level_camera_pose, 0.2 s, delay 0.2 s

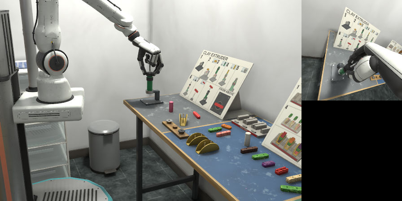R -1 376 1618, 0 100 1, 100 0 -8, 29, tips 21 41 176, 34 93 178, 8 92 177, -14 61 80, -31 59 72. Base. Camera 549, 0 32 95, 100 -1 0
R500594654500600501600500492029t500500500i500500500m500500500r500500500l500500500 B500500500

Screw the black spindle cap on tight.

R500594655500600499570499428014t505525493i498487496m500490496l501500500
